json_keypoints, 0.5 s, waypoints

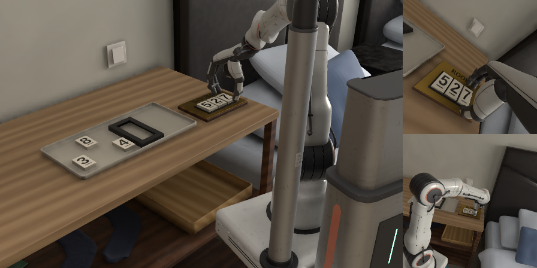R 606 -110 43, 1 0 -100, 96 28 1, 66, tips 21 23 177, 34 110 178, 9 110 178, -14 57 93, -30 56 84. Base. Camera -770 776 785, 76 -44 -48, -49 -87 1
{"arm": {"points": [605.1, -110.1, 162.8, 564.7, -122.3, 42.5, 647.2, -98.5, 43.0], "thumb": [21.4, 23.0, 176.6], "index": [33.8, 110.1, 178.2], "middle": [9.0, 110.2, 177.7], "ring": [-14.0, 57.4, 93.1], "little": [-30.4, 56.0, 84.0]}, "base": [0.0, 0.0, 0.000]}

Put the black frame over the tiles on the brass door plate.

{"arm": {"points": [599.9, -63.8, 201.0, 542.5, -70.2, 81.1, 657.1, -59.4, 80.9], "thumb": [21.3, 8.2, 176.7], "index": [33.8, 124.7, 178.3], "middle": [9.0, 123.9, 177.7], "ring": [-14.0, 56.7, 93.8], "little": [-30.4, 55.3, 84.2]}, "base": [-0.3, 1.0, 0.000]}
